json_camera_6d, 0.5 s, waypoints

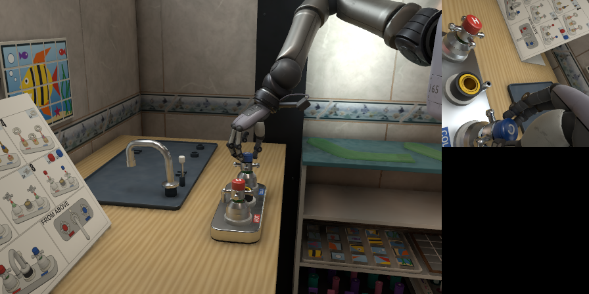R 60 18 930, -1 96 29, -93 10 -36, 23, tips 13 21 105, 20 56 106, 5 57 106, -8 34 56. Base. Camera 396, 1 -96 -29
{"arm": {"position": [0.060, 0.018, 0.930], "rotation": [0.378, 0.272, -0.885, -0.926, 0.103, -0.364], "gripper": 0.023, "thumb": [0.013, 0.021, 0.105], "index": [0.020, 0.056, 0.106], "middle": [0.005, 0.057, 0.106], "ring": [-0.008, 0.034, 0.056]}, "base": [0.000, 0.000, 0.000]}

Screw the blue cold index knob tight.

{"arm": {"position": [0.061, 0.017, 0.930], "rotation": [-0.332, 0.273, -0.903, -0.943, -0.101, 0.317], "gripper": 0.004, "thumb": [0.015, 0.039, 0.099], "index": [0.018, 0.045, 0.102], "middle": [0.005, 0.048, 0.102], "ring": [-0.008, 0.034, 0.053]}, "base": [0.000, 0.000, 0.000]}
